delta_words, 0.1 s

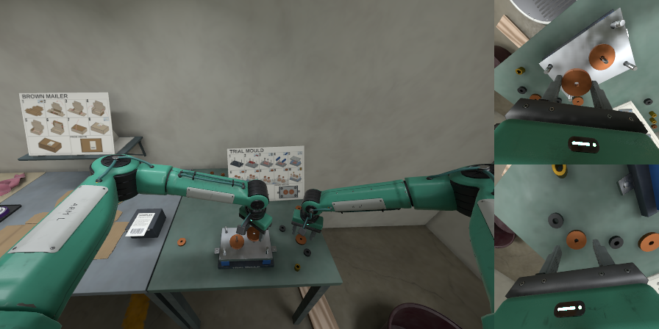R 240 667 397, 1 100 0, -93 1 38, 63. L 27 580 352, -1 100 1, -77 -1 64, 57. Base. Camera 717, 0 59 81, 100 0 0

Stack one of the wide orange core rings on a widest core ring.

R right 1 down 7 L down 4 near 1 tipaway 0 close 10 B500500500
